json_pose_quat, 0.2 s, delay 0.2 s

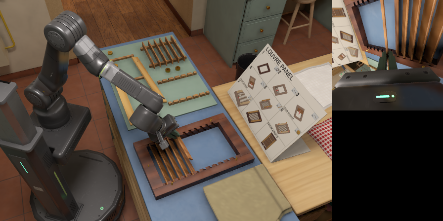R 16 -593 990, 41 -42 -81, -49 64 -58, 5. Base. Camera -695 -747 2001, 62 17 -76, 27 -96 0
{"arm": {"position": [0.016, -0.593, 0.990], "rotation": [0.128, -0.316, 0.897, -0.281], "gripper": 0.005}, "base": [0.000, 0.000, 0.000]}

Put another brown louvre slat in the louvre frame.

{"arm": {"position": [-0.014, -0.612, 0.960], "rotation": [0.144, -0.314, 0.885, -0.311], "gripper": 0.000}}
